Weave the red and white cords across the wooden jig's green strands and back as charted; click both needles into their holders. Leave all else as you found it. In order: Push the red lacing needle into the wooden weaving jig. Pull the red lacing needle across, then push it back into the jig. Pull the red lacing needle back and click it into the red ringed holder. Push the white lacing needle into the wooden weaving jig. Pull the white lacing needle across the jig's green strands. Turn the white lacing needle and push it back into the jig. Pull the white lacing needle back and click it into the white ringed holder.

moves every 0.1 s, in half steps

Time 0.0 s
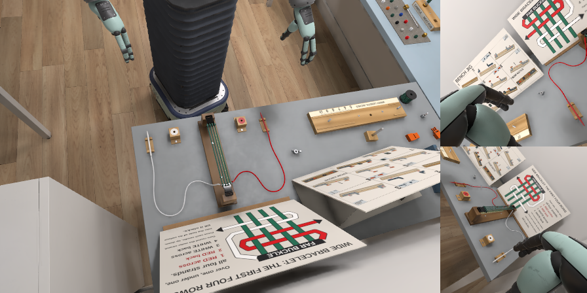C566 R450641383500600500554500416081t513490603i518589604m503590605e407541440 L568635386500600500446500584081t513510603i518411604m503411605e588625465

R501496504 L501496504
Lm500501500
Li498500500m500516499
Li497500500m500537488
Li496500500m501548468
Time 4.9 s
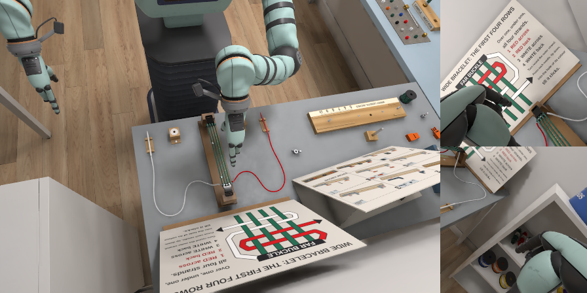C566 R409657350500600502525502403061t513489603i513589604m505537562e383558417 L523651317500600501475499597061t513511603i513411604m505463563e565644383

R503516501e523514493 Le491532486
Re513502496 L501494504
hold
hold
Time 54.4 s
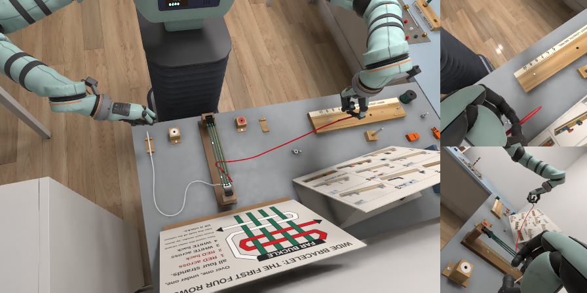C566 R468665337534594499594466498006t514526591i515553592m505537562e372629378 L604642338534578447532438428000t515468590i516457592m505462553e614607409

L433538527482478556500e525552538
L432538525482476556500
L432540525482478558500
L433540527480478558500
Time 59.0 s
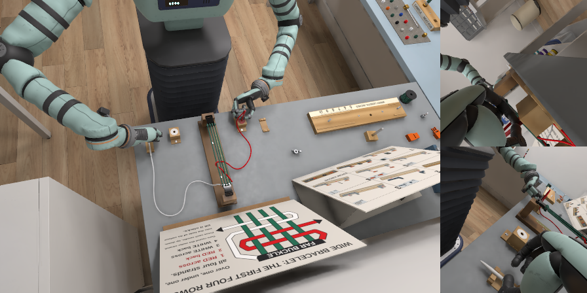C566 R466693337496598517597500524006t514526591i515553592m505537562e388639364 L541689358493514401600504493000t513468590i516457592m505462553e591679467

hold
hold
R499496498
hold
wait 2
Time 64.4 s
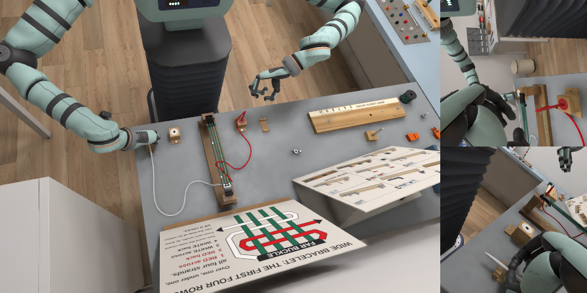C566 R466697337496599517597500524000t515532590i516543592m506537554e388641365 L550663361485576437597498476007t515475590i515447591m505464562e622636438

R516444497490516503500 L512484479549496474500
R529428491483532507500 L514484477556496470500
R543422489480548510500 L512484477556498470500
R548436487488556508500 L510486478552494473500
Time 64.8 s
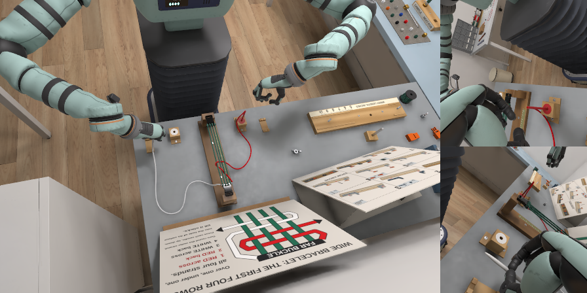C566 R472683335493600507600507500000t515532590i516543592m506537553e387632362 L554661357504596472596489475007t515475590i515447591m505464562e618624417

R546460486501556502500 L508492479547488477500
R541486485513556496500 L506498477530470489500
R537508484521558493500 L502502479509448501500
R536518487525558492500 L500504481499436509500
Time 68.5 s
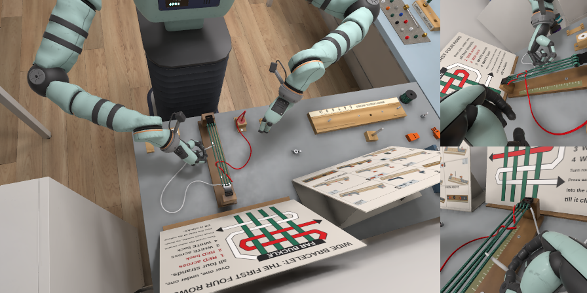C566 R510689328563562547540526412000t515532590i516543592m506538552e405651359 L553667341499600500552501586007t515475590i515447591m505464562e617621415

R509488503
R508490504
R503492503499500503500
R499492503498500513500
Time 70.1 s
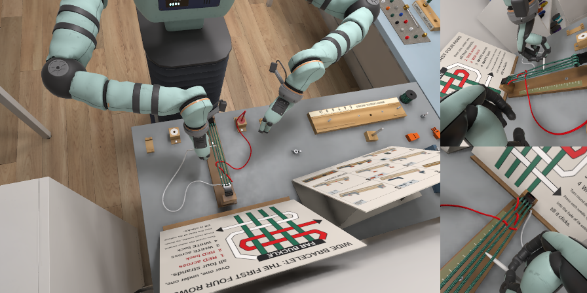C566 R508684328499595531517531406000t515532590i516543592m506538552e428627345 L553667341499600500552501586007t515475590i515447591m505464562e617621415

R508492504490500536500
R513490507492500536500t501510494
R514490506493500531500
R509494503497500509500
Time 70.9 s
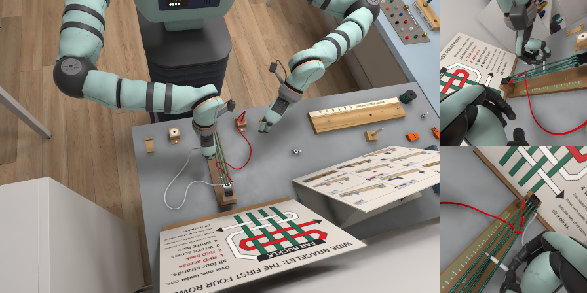C566 R511684329497595531517531406000t515532590i516543592m506538552e435625344 L553667341499600500552501586007t515475590i515447591m505464562e617621415

R494508502508500464500
R494506500508500464500
R492506500510500464500
R494506500510500464500
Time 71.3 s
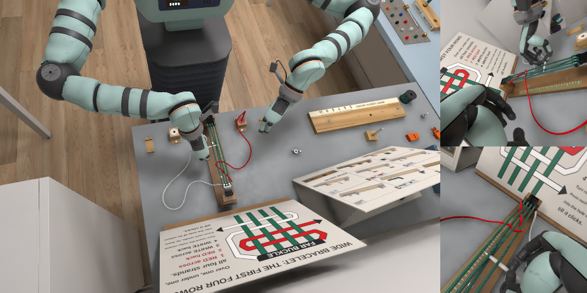C566 R510686329522590537525532409000t515532590i516543592m506538552e422633347 L553667341499600500552501586007t515475590i515447591m505464562e617621415

R496504501508500464500
R501504502508500466500
R508502504506500473500
R512492505501502496500
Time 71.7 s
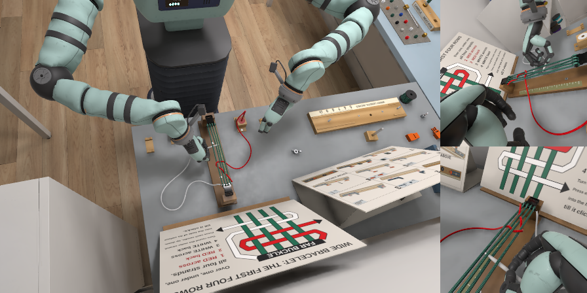C566 R512687329540582541531530410000t515532590i516543592m506538552e414641351 L553667341499600500552501586007t515475590i515447591m505464562e617621415

R517486507495502518500t501508496i502491494
R514488506495500518500t500503499i500497498
Rt500499500i500501500
R499496503499500503500t500498500
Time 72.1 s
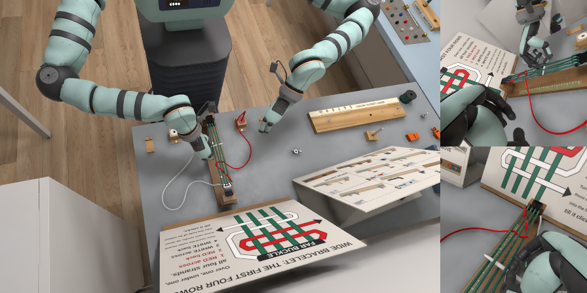C566 R514685329532586539528531409000t514531590i516544592m506538552e419638348 L553667341499600500552501586007t515475590i515447591m505464562e617621415

Rt500498500i500502500
Rt501497500i500502500
Rt500494500i499507500m500500502
Rt500494501i499508500m500499505
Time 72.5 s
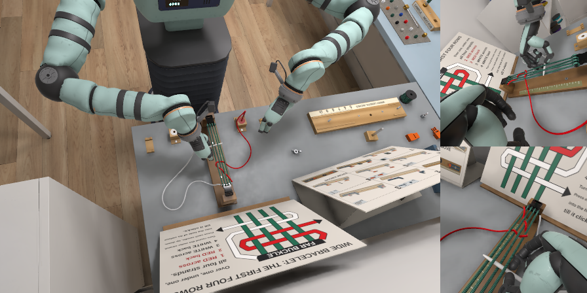C566 R514685329532586539528531409004t515527590i515548592m506538553e419638348 L553667341499600500552501586007t515475590i515447591m505464562e617621415

Rt500497500m500498506
Rm500499506
Rm500500505
Rt500501500
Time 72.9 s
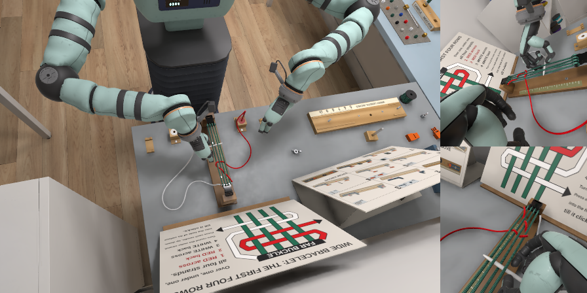C566 R514685329532586539528531409007t515525590i515553592m506536560e419638348 L553667341499600500552501586007t515475590i515447591m505464562e617621415

Rm500500502
hold
hold
R491498499498502507500m500500501 L496496501503514495500
R480500498497504516500 L494496500503528491500
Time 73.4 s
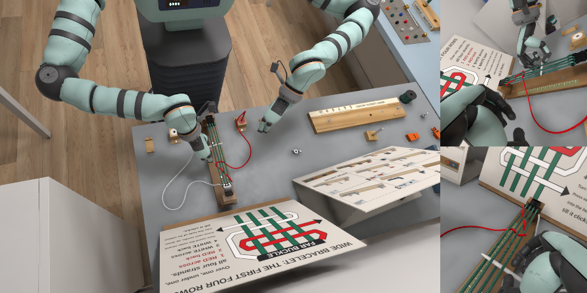C566 R512686329529588538526531409006t515526591i515553592m506536562e420637348 L553667341502600501558498582007t515475590i515447591m505464562e616621414

R469502495497506524500 L493498498505544488500
R462504493495506531500 L491498499508558485500
R460506492494506533500 L489496499508564485500
R460506492494508533500 L489496499507564483500
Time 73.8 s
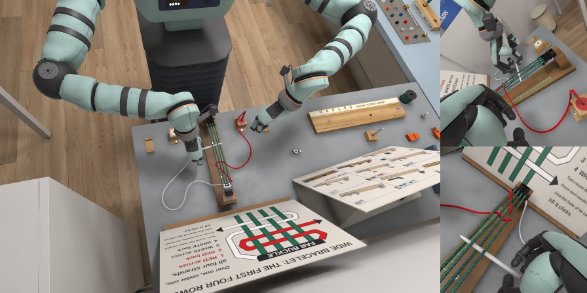C566 R504688327510594534514532406006t515526591i515553592m506536562e421632346 L552667341513599503586487550007t515475590i515447591m505464562e613621407

R464502499494508529500 L489498499507564483500
R473498506495504525500 L489496499507564483500
R486494517498502515500 L491496499507564483500
R503490524 L492498500507564483500
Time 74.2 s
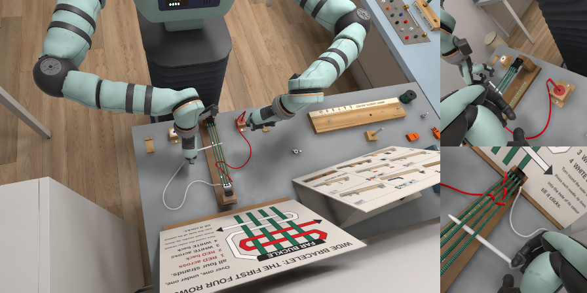C566 R499688329498595531507531405006t515526591i515553592m506536562e424627345 L550667340526596498596474503007t515475590i515447591m505464562e606621398

R517488522 L490498501501564483500
R526490517 L490498501495564485500
R534490515i500500499 L492498502494564487500
R540488515 L493496504492564488500
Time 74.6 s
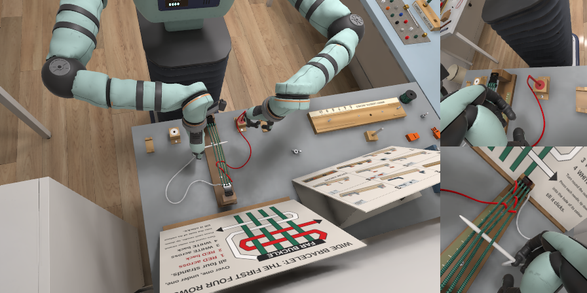C566 R505686332497595531507531405007t515526591i515554592m506536562e429626344 L549667339532593481583463458007t515475590i515447591m505464562e599620392

R541488517 L495496504490564488500
R538488515e537506499 L495498504491564490500
R531490513 L496498501491564490500
R521492508 L496498501490564488500
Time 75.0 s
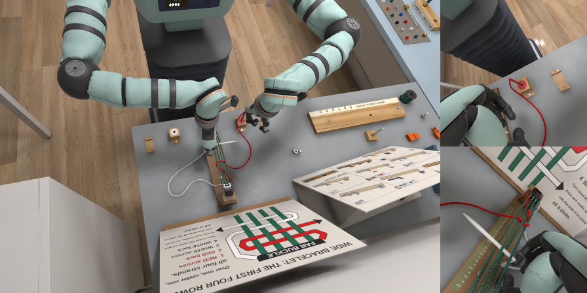C566 R513685334497595531507532405007t515526591i515554592m506536562e437626344 L547667338524589460551454427007t515475590i515447591m505464562e597621389

R503492503i500498499 L494498502491556490500
R485494500 L495498504491548492500
R481494500 L497498503494534494500
R485494498 L499496503497520497500
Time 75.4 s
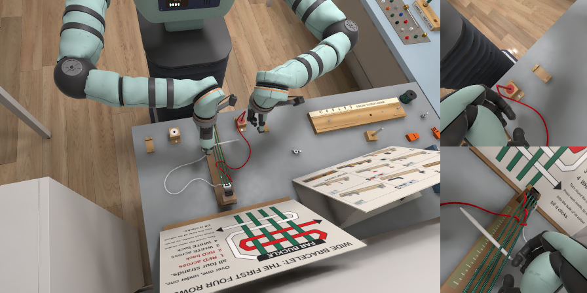C566 R511684334497595531507531405006t514526591i515553591m506536562e435625344 L546667338514585449523447418007t515475590i515447591m505464562e596622389

Ri500500501 L499496503499510498500
hold
R498498501
hold
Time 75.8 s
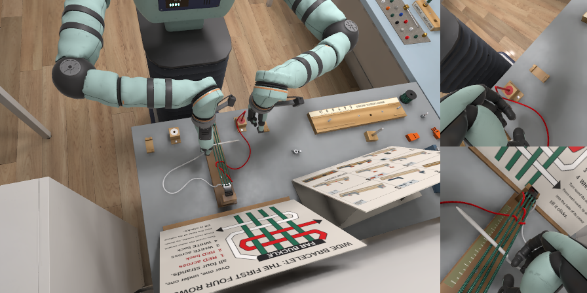C566 R510684334497595531507531405006t514526591i515553592m506536562e435625344 L546667338513585449520447418007t515475590i515447591m505464562e596622389

hold
hold
hold
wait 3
R479486498 L479508498501498491500
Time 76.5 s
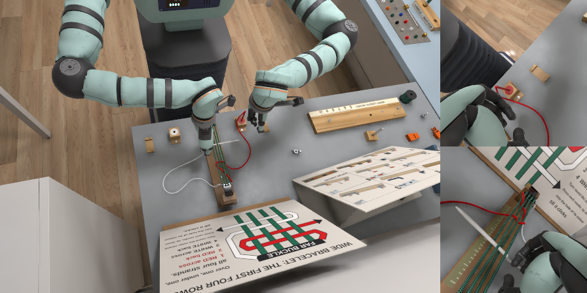C566 R509684334497595531507531405006t514526591i515553592m506536562e435625344 L546668338514585449520447418007t515475590i515447591m505464562e596622389

R458476492497498499500 L456522493505498482500
R449472491494482495500 L427536489510496472500
R447470491490466495500 L412546486512496465500
R451468492487456493500 L424542486507496469500
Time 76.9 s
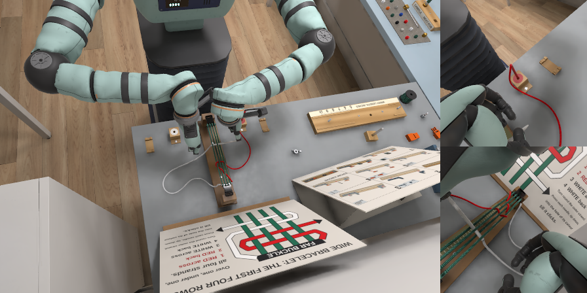C566 R499678331496597525524525406006t514526591i515553592m506536562e422623345 L531677335534583456511450414007t515475590i515447591m505464562e577622378

R458470494487450492500 L450534488504498480500
R463472497485448492500 L476524491501500491500
R466474498485448492500 L494518494499500498500
R463472497484448490500 L501510496
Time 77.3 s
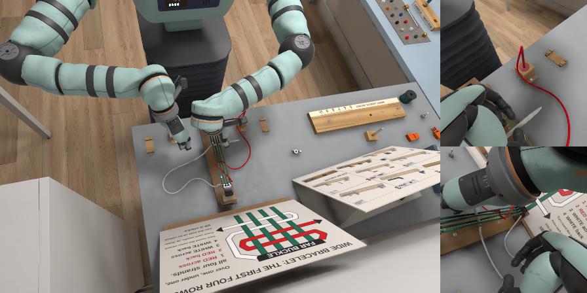C566 R490672329495599512560513421006t514526591i515553592m506536562e406624350 L527682333540581458509451413007t515475590i515447591m505464562e564624374

R461472495484448490500 L499504498
R463476497487454492500
R470480497489460493500 L501498502
R480486498492470496500
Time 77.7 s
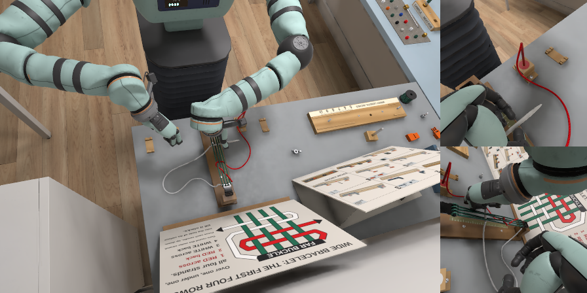C566 R483668328499600501583501444006t514526591i515553592m506536562e393623357 L526683332540581458508451413007t515475590i515447591m505464562e564625374

R490490501496482499500
R496494501497492499500
R501496502
hold
hold
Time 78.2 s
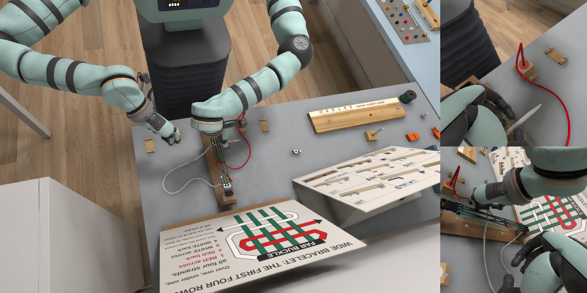C566 R482667327500600500586500449006t514526591i515553592m506536562e390623358 L526683332540581457508451413007t515475590i515447591m505464562e564625374

hold
hold
hold
R503498503 L503498503
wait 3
L503496503
L503494503
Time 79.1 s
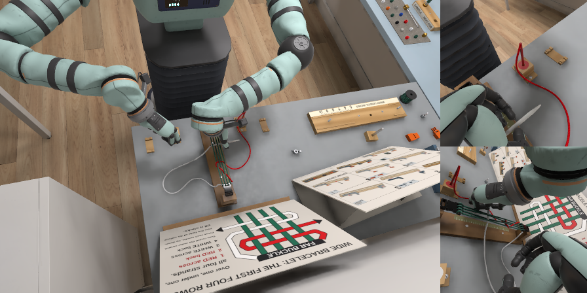C566 R482667327500600500586500449006t514526591i515553592m506536562e390623358 L527683332540581457508451413007t515475590i515447591m505464562e564625374

hold
hold
hold
Lt500495500i500505500
hold
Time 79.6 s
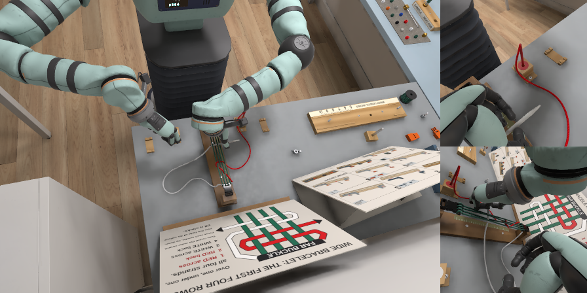C566 R482667327500600500586500449006t514526591i515553592m506536562e390623358 L527683332540581457508451413004t515473590i515449592m505464562e564625374

hold
Li501505500
Lt500498500i501505500
Li501505500
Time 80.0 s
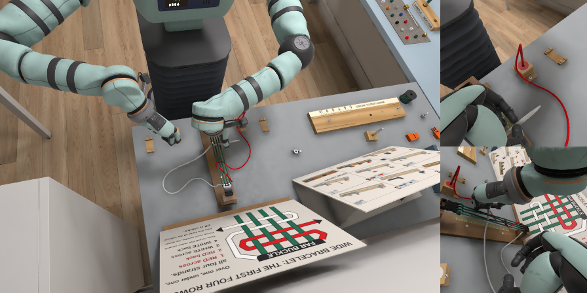C566 R482667327500600500586500449006t514526591i515553592m506536562e390623358 L527683332540581458508451413000t515469590i516455592m505464562e564625374

Lt500497501i500504500
Lt500496500i499500500
Lt500498499i500502498
Lt501498498i501504497m500500499
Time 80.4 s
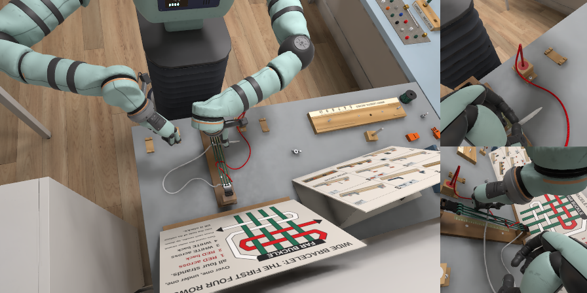C566 R482667327500600500586500449006t514526591i515553592m506536562e390623358 L527683332540581457508451413000t515468591i516455592m505464562e564625374

Lt500497498i501506497m500500498
Li501506497m500500497
Lt500495498i501506497
Lt501494497i502507496m500500497
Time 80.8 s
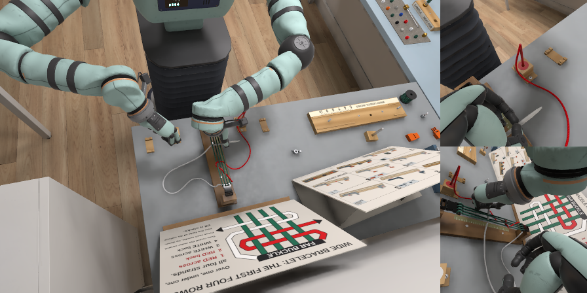C566 R482667327500600500586500449006t514526591i515553592m506536562e390623358 L527683332540581457508451413000t515468590i516456592m505464559e564625374

hold
Lt501493496i501508495m500500498
Lt501492496m500500498
Lt501493496i497506496m500500497
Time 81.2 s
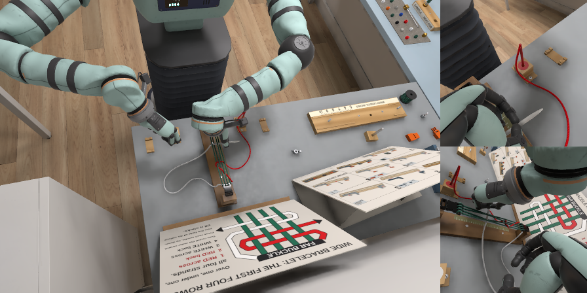C566 R482667327500600500586500449006t514526591i515553592m506536562e390623358 L527683332540581457509451413000t514468590i516457592m505464557e564625374

Lt502494497i500505497
Lm500500498
Lm500499498
hold
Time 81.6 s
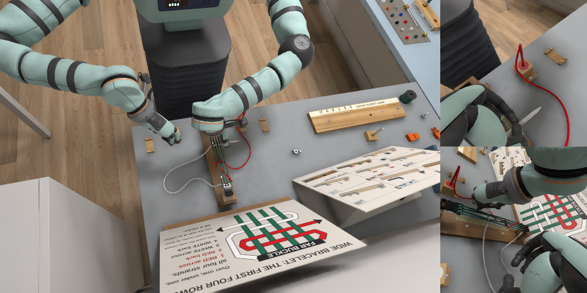C566 R482667327500600500586500449006t514526591i515553592m506536562e390623358 L527683332540581458508451413000t515469590i516457592m506463554e564625374

hold
hold
hold
hold
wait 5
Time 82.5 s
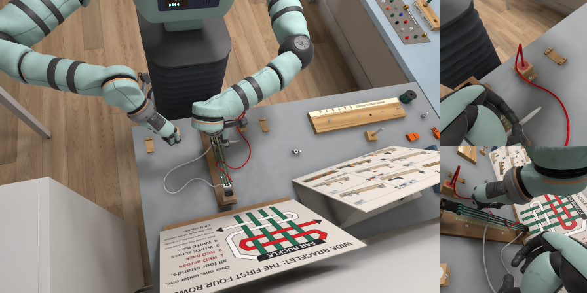C566 R482667327500600500586500449006t514526591i515553592m506536562e390623358 L527683332540581457508451413000t515469590i516456592m506463553e564625374

hold
L512498505499500503500
L523498507499500504500
L538496509499500509500e542516514
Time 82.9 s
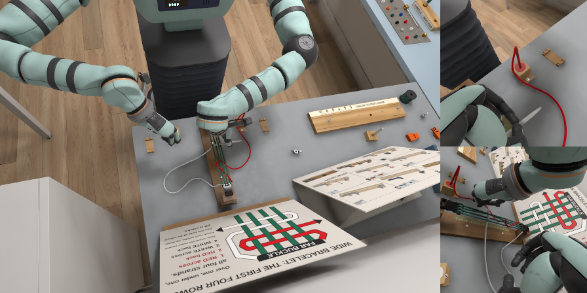C566 R482667327500600500586500449006t514526591i515553592m506536562e390623358 L530683333538582457510451414000t515469591i516456592m506463553e567625375

L550494512497498509500
L567480519494496502500
L579466526489494493500t500494497i501506496
L584456528488492487500t501493496i502508495
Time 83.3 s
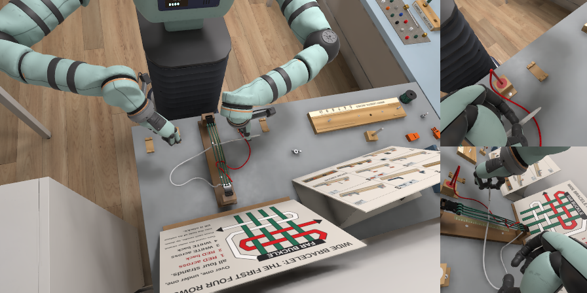C566 R482667327500600500586500449006t514526591i515553592m506536562e390623358 L545678337539579453512445417000t515469590i516456592m506463553e582624380

L587452530490490487500t501491495i502509494
L591452528493492490500t501490495i502510493
L592454528494496494500t501489494
L594454525t501488493i503512491
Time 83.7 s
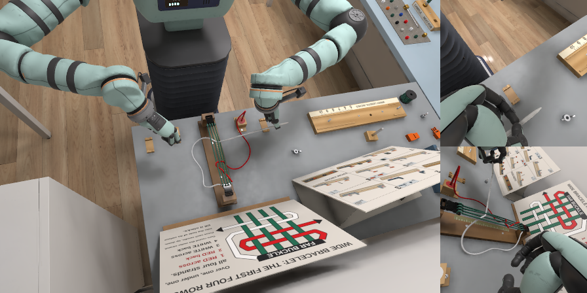C566 R482667327500600500586500449006t514526591i515553592m506536562e390623358 L564668343546573450512439422000t515468590i516456592m506463553e597615390

L594454525
L592454526
L592454526501498497500t501490495i502510493e548482559
L591454524t501494497i502507495m500499499
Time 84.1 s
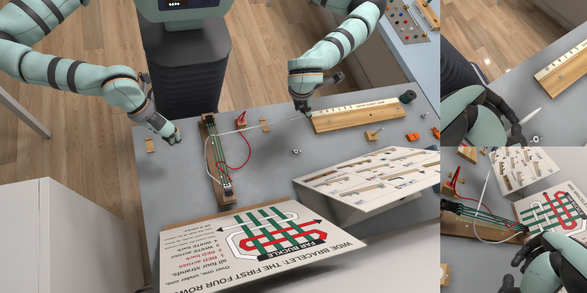C566 R482667327500600500586500449006t514526591i515553592m506536562e390623358 L585658348547573451512439421000t515468590i516456592m506463553e610609403

L591456522t500495498i501506496
L582460523500500500500
L572464522t501494497i502507495
L558468518
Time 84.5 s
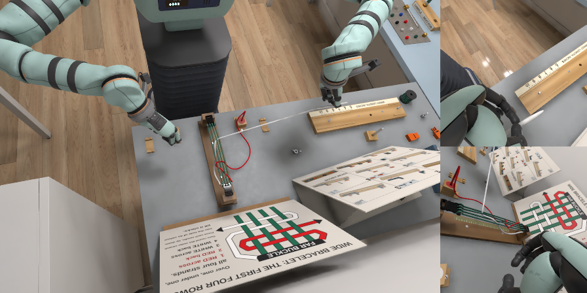C566 R482667328500600500586500449006t514526591i515553592m506536562e390623358 L602650352547573451512439421000t514468590i519456592m506462552e617605416

L547474515
L531482511
L514490506500498500500t502495497i496505496
L490506501496488508500t503495497
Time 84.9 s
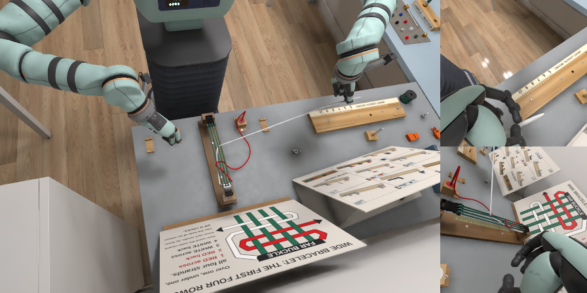C566 R482667328500600500586500449006t514526591i515553592m506536562e391623358 L608648354547574451514439422000t513468590i519457592m506462552e619603421

L465524494490478516500
L440540489485464526500
L425548488482454535500t502493497
L422546486485446532500t502492496i500507496
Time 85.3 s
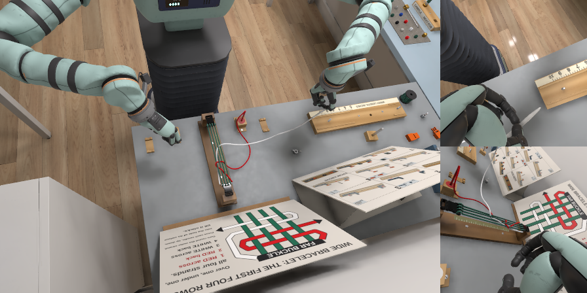C566 R482667327500600500586500449006t514526591i515553592m506536562e391623358 L594657351545578456547437438000t515469591i517456592m506462552e618608418

L427536487489442524500t502491495i501508495
L433526487495436518500t502489494i501509494
L440518487500434515500t502488493i502510494
L441514487502434512500t502487492i502511493
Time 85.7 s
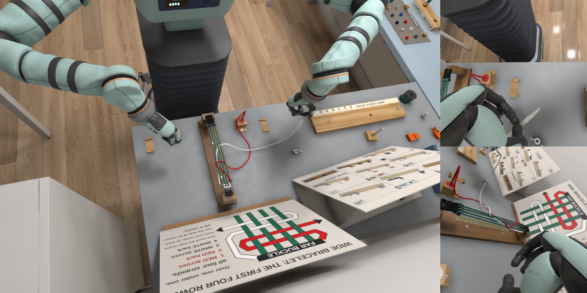C566 R482667327500600500586500449006t514526591i515553592m506536562e391623358 L581664349552583478577444471000t515469591i516456592m506462552e615611410

L443514486501434510500
L446514488501434510500
L448514489502434512500i502511492
L451516490502434512500i502510494
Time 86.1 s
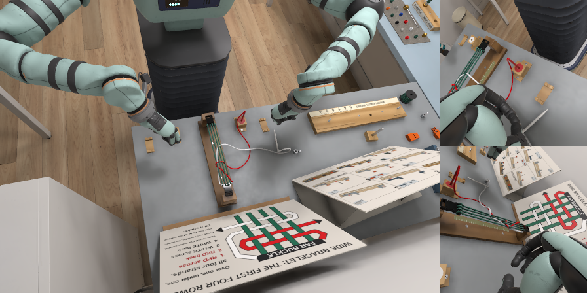C566 R482667327500600500586500449006t514526591i515553592m506536562e391623358 L569668346549587506586450512000t515467590i517459591m506462552e610612403

L457518490502434512500t502489494
L459518490503438518500
L462520491503442522500t502488494
L467522494503442522500i502509493
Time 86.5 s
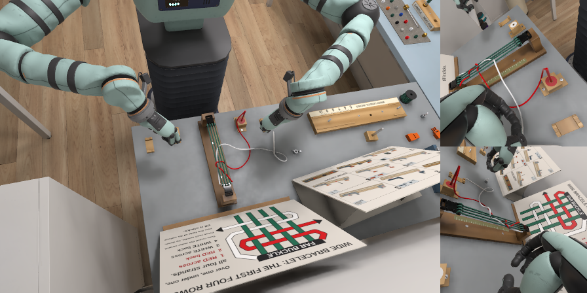C566 R482667327500600500586500449006t514526591i515553592m506536562e391623358 L559673344529592528577460550000t515467590i516459591m506462552e608615401

L471522494503442522500t502490494i502508494
L471524494503442522500t501495497i501503497m500499498
L471524494503440524500t500499499i500500499m500500499
L469524495503440524500m500501502
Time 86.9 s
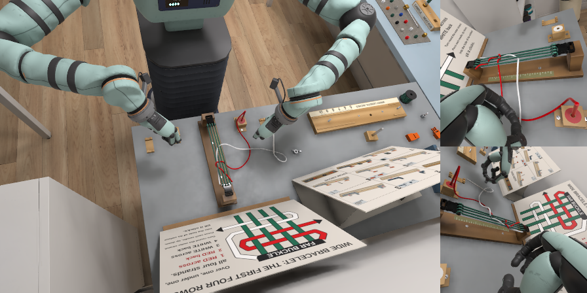C566 R482667327500600500586500449006t514526591i515553592m506536562e390623358 L552679343498593537553470579000t515467590i516458591m506461551e609619402

L469524495503442522500m500502504
L470524497503442522500m500501505
L470526499505442522500
L470526499505442524500m500500502
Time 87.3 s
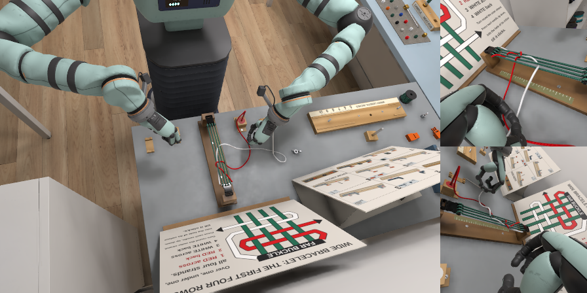C566 R482667327500600500586500449006t514526591i515553592m506536562e391623358 L544685341467589533519472594000t515467590i516457591m506463556e610623404

L468526499503442524500m500500501
L468522497501446525500
L465520496501456525500m500500501
L465518496499474525500
